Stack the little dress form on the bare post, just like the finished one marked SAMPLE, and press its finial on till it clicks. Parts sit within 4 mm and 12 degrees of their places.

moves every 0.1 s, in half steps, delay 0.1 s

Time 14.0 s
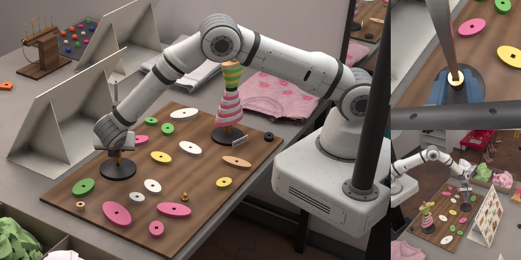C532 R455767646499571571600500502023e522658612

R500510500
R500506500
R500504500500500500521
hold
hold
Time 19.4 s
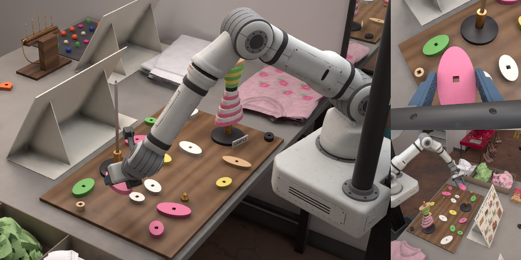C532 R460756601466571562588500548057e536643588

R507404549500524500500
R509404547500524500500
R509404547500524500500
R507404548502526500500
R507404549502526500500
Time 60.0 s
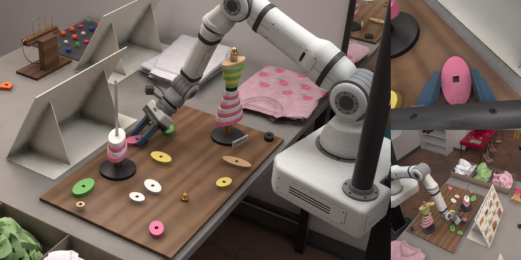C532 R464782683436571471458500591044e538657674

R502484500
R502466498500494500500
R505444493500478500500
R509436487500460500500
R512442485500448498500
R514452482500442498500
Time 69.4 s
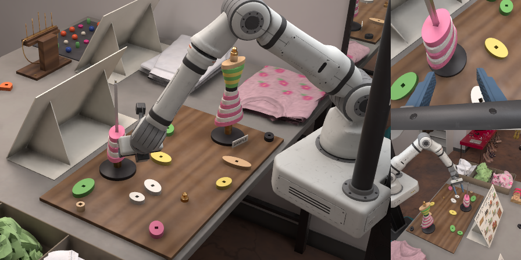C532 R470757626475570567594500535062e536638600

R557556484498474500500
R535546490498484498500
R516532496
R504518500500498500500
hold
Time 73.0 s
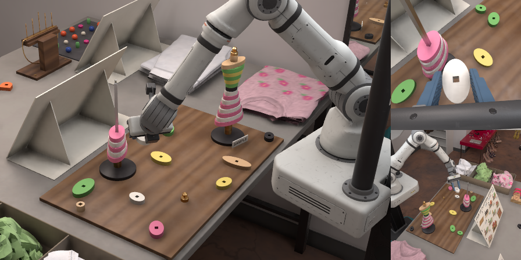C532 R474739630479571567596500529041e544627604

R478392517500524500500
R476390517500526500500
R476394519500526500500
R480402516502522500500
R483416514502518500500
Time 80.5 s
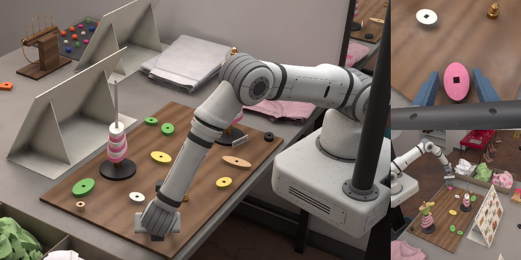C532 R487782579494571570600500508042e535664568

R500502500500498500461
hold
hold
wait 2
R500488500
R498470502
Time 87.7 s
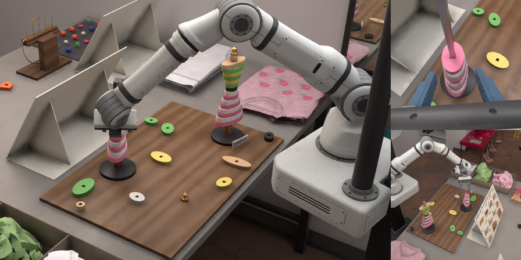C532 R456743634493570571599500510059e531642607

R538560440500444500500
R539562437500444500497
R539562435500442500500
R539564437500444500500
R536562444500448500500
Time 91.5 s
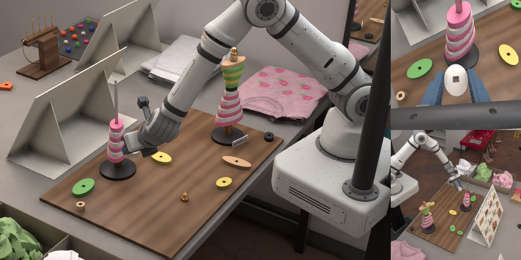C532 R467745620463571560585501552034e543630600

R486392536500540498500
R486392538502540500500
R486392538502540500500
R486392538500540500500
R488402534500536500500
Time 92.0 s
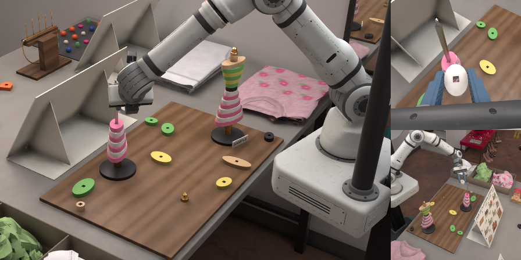C532 R463717630486571569598500520034e547624606

R489418529502530500500
R492442521502522500500
R495464513500514500500
R499482506
hold
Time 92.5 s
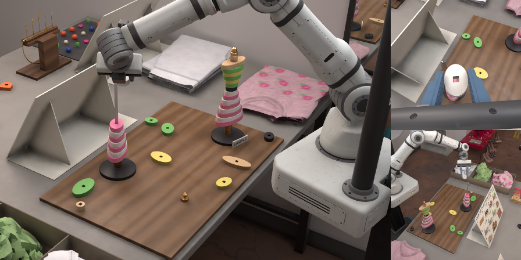C532 R460701635501571570600500499034e546625609

hold
hold
R490502517
R480504536
R475508547
R476512543
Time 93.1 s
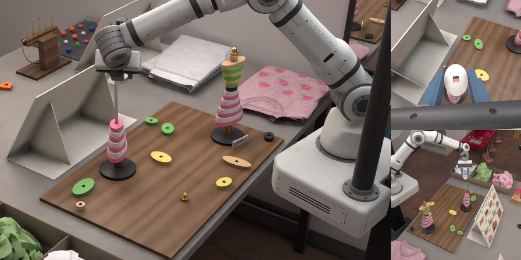C532 R459701639501571570600500499034e545626611

R483512532
R486514522
R493516511
R496518504
R500518500
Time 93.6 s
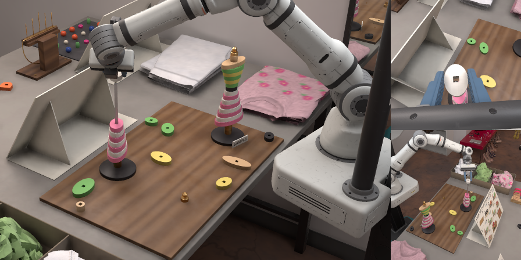C532 R454705646501571570600500499034e541629614

R502520500
R502526500
R500534498
R500548498
R500564500
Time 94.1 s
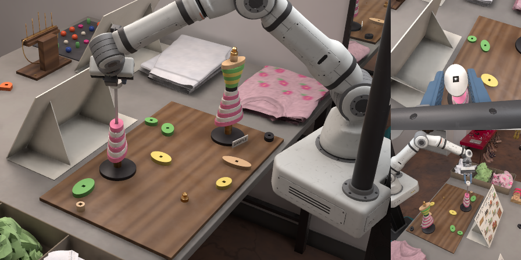C532 R454711646500571570600500499034e539631614

R500584500
R500600500
R498594500
R500576500
R500548500
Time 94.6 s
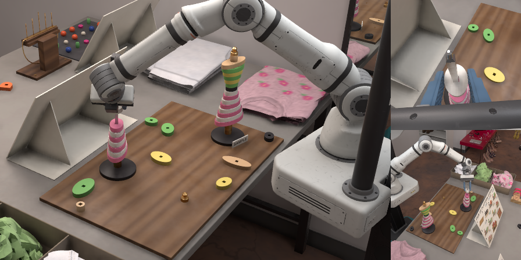C532 R454732646501571571600500499034e532640613

R500530500
R500516500
R500512500500500500521
hold
hold
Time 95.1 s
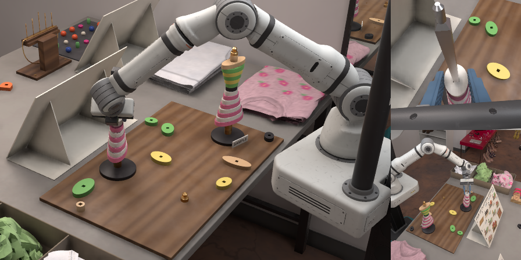C532 R454740647501571571600500499037e529644613

hold
hold
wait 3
R502492486
R507484469500504500500
R531476448498516500500
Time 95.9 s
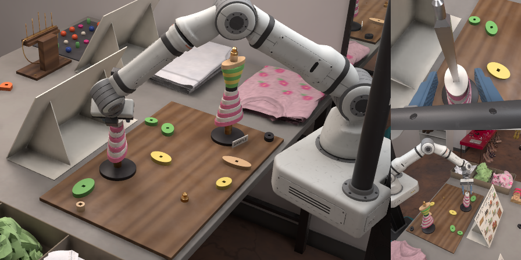C532 R454740646501571570600500499055e530644612

R558474439494530501500
R585478451490544503500
R599486469488552503500
R605496487488556503500
R604500497488558503496
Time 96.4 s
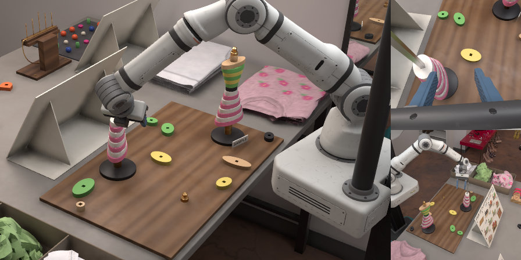C532 R470735634518575564596501471055e535637609

R603504505489558505500
R598504513489558505500
R595506522490558505500
R590510528493558507500
R588512535493558507500
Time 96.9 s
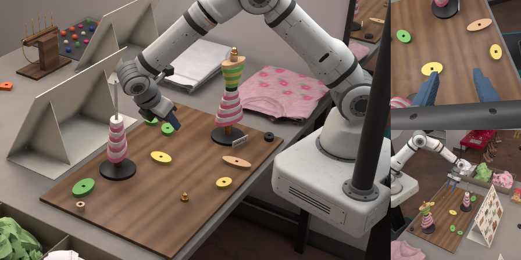C532 R495735636541581541570501429051e542627616

R586512537493558509500
R583512541495558509500
R583512541497556508500
R583512541497556508500
R583512539497556510500
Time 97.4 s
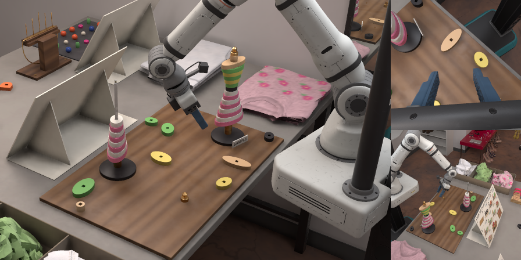C532 R517739645549586514527500404051e552619629

R583512537499556510500
R584512535501556510500
R584512535501556510500
R585512537503556510500
R583512537503556510500
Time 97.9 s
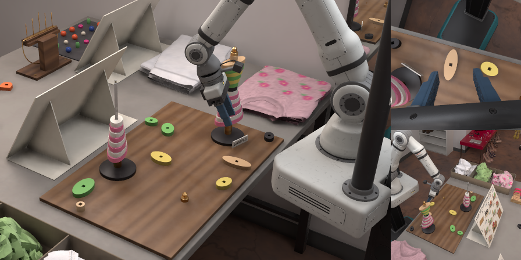C532 R538742655541590490477500403051e565613641

R581514538505556508500
R581516541505556506500
R577520546505556506500
R572524551504556504500
R567530557502556500500
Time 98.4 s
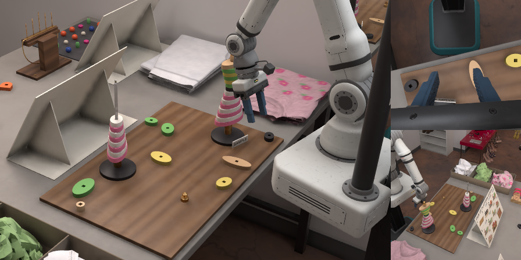C532 R559746665526593476432500426051e578609651

R556538566498556498500
R542546576494556497500
R527556586489554495500
R516564589485550494500
R507566582483540494500
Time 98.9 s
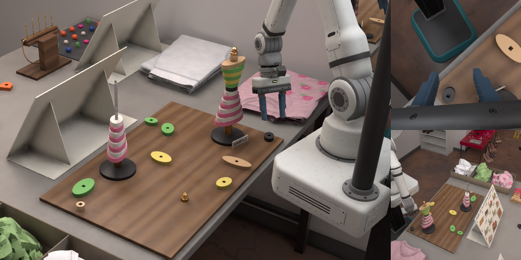C532 R572756683512592463405499468051e584617672

R501560568485532496500
R497546545490520499500
R496532523496510500500
R499518508
hold
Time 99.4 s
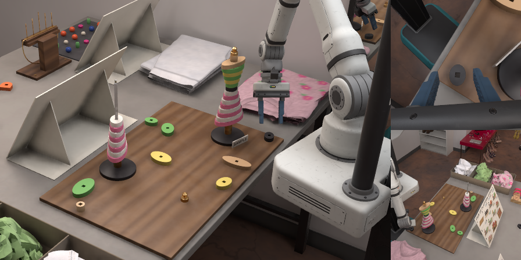C532 R572770697504587450400500493051e584633692

R500500500500500500500
hold
hold
R500502496500506500500
R499506494500512500500
R499518490500520500500
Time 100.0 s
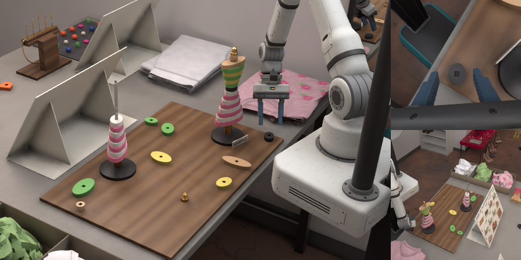C532 R572771697502587450400500496051e584634693

R499528488500524500500
R499538490500520500500
R499542494500512500500
R500532498
R500518500500500500460
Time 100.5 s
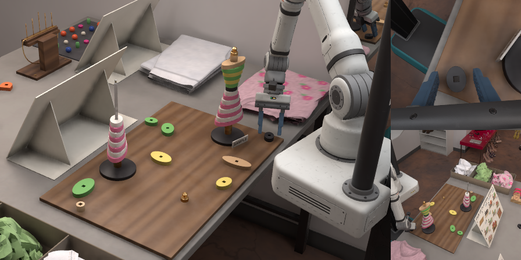C532 R572780695495587450401500511051e585639697

R500508500500500502460
R500506500500500502460
R500502500500500500460
R500500500500500500462
hold
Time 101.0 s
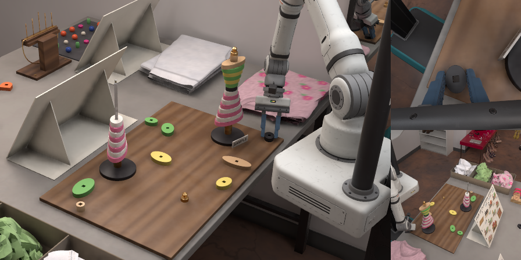C532 R572782695495586450401500511031e585641699

hold
hold
hold
R500484498
R499466494502500500500
R491444473502502500500
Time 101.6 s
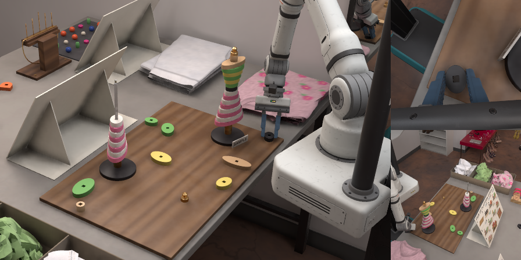C532 R572781695494586450401500511031e585640698

R482430448504504500500
R474426426504506500500
R469432415504508500500
R464438409504508500500
R458440410504506500500
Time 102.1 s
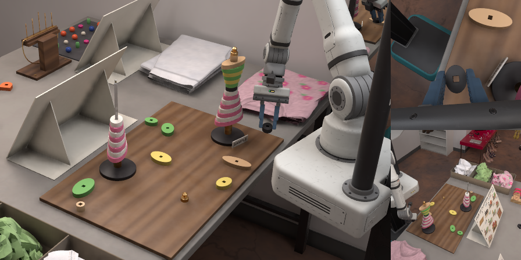C532 R567764682493588454401500515031e584624682

R449438415504506500500
R439438424502504500500
R427438436
R416438449500500500500
R408438464500498500500
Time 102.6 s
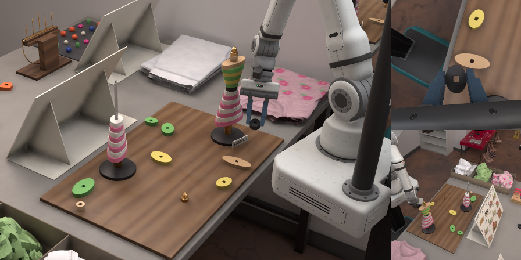C532 R553749661492590458402500519031e582610658

R401440475498496502500
R398442483496496502500
R396444487496494502500
R394446491496494500500
R395448493496494500500
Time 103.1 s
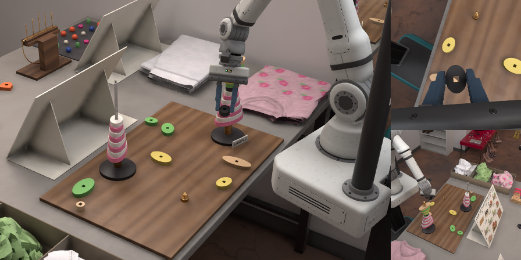C532 R529734655493590457401500515031e579607646

R395448495496494500500
R395448493494492503500
R395448493496492502500
R395448493496494502500
R397448493496494500500
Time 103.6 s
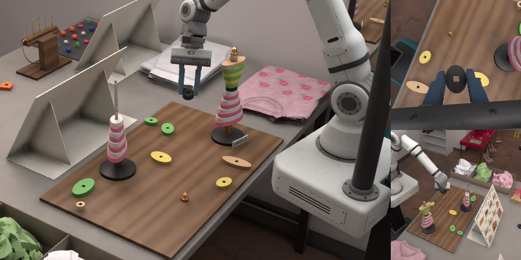C532 R502721653496588454400500509031e569611645

R397448493496494500500
R397450495498494500500
R397450495498494502500
R407454494498496502500
R421460495496496502500
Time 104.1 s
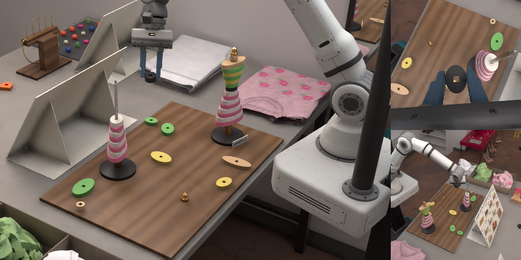C532 R475708651499587452400501503031e555620646

R443472496
R464482498498498500500
R484490498
hold
hold
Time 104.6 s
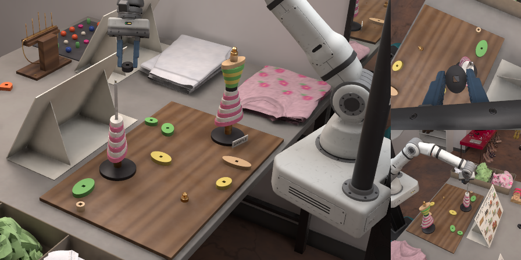C532 R461701650500587450400500501031e547628647

hold
R489504491
R476506479
R469510471500502500500
R471510473
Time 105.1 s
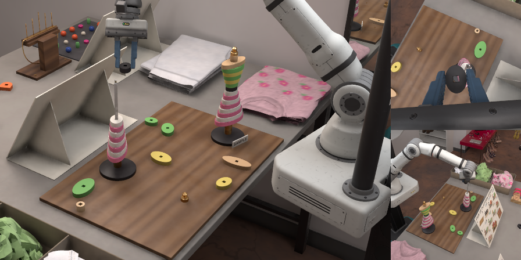C532 R459702648500587450400500501031e545629646

R480512480
R484514486
R491516493
R498516496
R502518500
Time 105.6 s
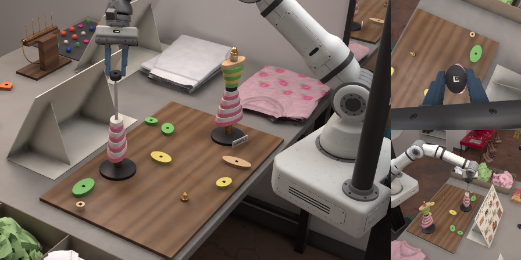C532 R454706644499587450400500502031e541633645

R500522500
R500528500
R500534500
R500546500
R500562500
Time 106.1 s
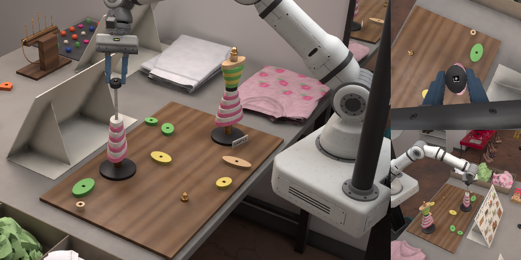C532 R454712644499587450400500502031e540634645

R500584500
R500596500
R500584500
R500560500
R500534500
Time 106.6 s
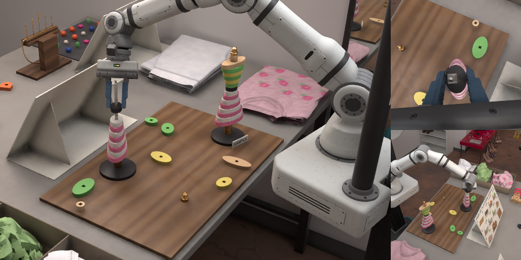C532 R454733644499586450400500502031e534642647

R500518500
R500508500
R500506500500500500521
hold
hold
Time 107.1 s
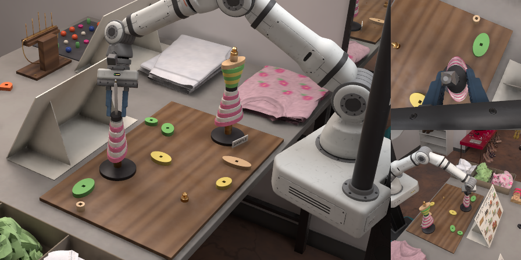C532 R454737644499587450400500502031e534643647

hold
hold
hold
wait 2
R502492514
R502486534500504500500
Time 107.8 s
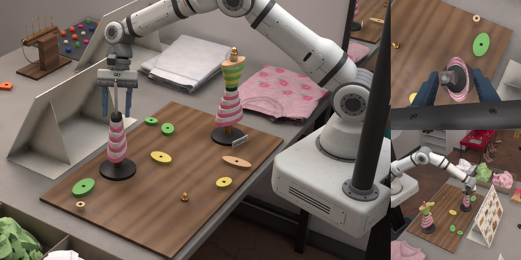C532 R454737644499587450400500502052e534643647

R507486564500516500500
R515494585500528500500
R521510586500542500500
R522528576500552500500
R523538568500558500500
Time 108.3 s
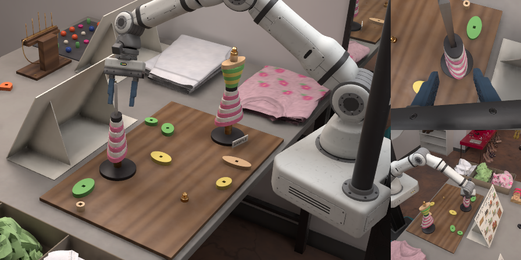C532 R456736659490586451402500520052e538641655

R525540566500558500503
R525538568502558502500
R526538570502558500500
R524538570500558500500
R524538570500558500500
